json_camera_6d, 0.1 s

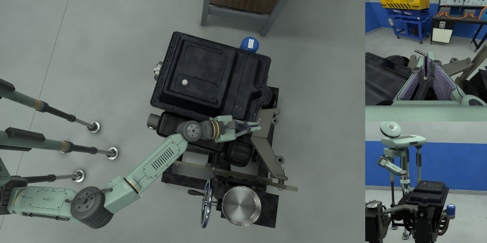R 252 19 872, 94 -5 34, 12 98 -17, 4. Camera 1885, 0 -17 -99
{"arm": {"position": [0.252, 0.019, 0.872], "rotation": [0.325, -0.198, -0.925, 0.118, 0.979, -0.168], "gripper": 0.004}}

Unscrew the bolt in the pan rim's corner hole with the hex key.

{"arm": {"position": [0.253, 0.015, 0.873], "rotation": [0.324, -0.117, -0.939, -0.130, 0.977, -0.167], "gripper": 0.000}}
